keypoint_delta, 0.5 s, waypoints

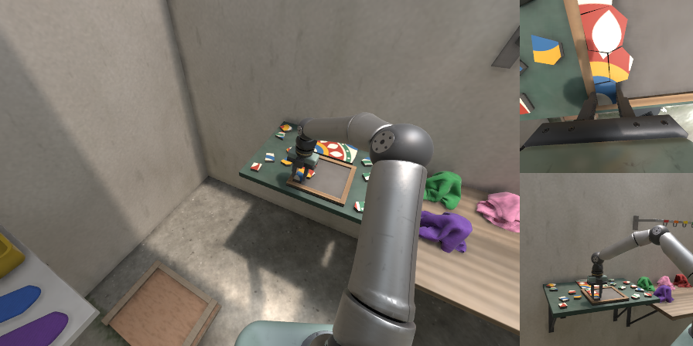R 163 624 624, -2 100 -2, 86 1 -52, 35. Camera 665, 0 70 72, 100 0 0

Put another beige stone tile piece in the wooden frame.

R500504500487500509512501493
